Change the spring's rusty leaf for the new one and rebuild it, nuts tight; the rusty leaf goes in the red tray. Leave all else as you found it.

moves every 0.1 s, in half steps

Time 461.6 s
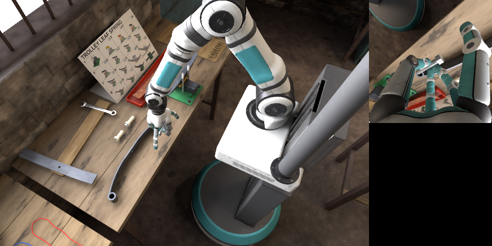C557 R467738397500600501413500550007t500487646i589471645m507509647r493509646l411471645e519587391

R400502449
R397502459
R397500470
R397500476
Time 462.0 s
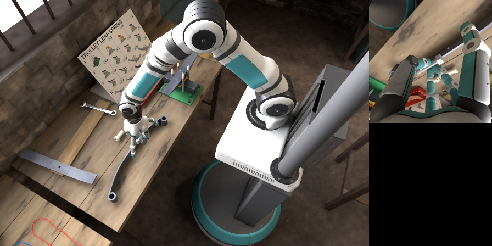C557 R444739389500600501413500550007t500487646i589471645m507509647r493509646l411471645e509595386

R395500479
R395500479
R398500480
R402504480
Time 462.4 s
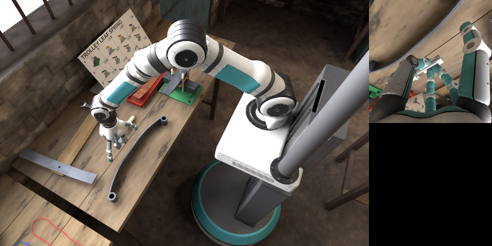C557 R420740384500600501413500550007t500487646i589471645m507509647r493509646l411471645e498608384

R419518485
R439532493
R460538501
R478540503
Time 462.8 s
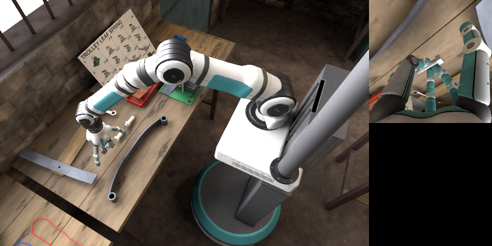C557 R407747383500600501413500550007t500487646i589471645m507509647r493509646l411471645e490622383

R487540506
R492540507
R494534506
R496528506
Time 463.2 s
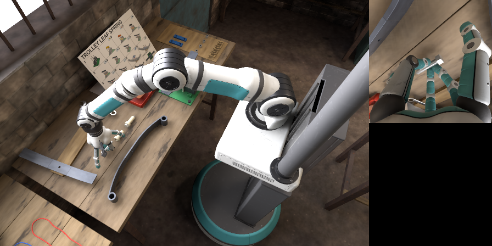C557 R405756384500600501413500550007t500487646i589471645m507509647r493509646l411471645e487630384

R499516504500500500500
hold
hold
hold
R502496499
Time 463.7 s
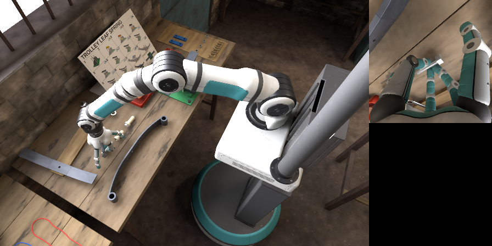C557 R405758384500600501413500550007t500487646i589471645m507509647r493509646l411471645e486632384

R502498499
R503504501
R503510503
R503512503
